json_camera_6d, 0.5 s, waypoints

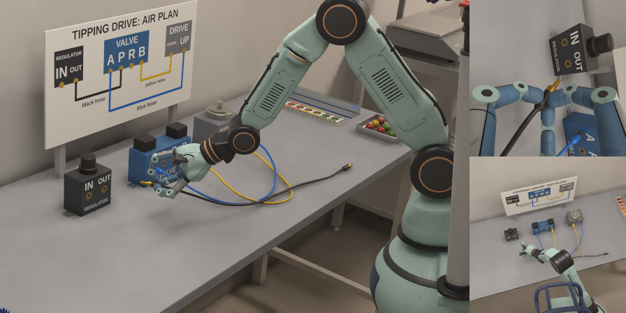R -190 64 1833, -84 46 29, -18 -74 65, 9, tips 0 -14 132, 7 5 129, -12 7 132. Base. Camera 1769, 9 -91 -41
{"arm": {"position": [-0.190, 0.064, 1.833], "rotation": [-0.515, -0.497, -0.699, -0.175, -0.737, 0.653], "gripper": 0.009, "thumb": [0.000, -0.014, 0.132], "index": [0.007, 0.005, 0.129], "middle": [-0.012, 0.007, 0.132]}, "base": [0.000, 0.000, 0.000]}

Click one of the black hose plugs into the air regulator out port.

{"arm": {"position": [-0.251, 0.069, 1.847], "rotation": [-0.633, -0.603, -0.486, 0.165, -0.718, 0.676], "gripper": 0.000, "thumb": [0.000, -0.003, 0.123], "index": [0.006, 0.004, 0.130], "middle": [0.001, -0.007, 0.117]}, "base": [0.000, 0.000, 0.000]}
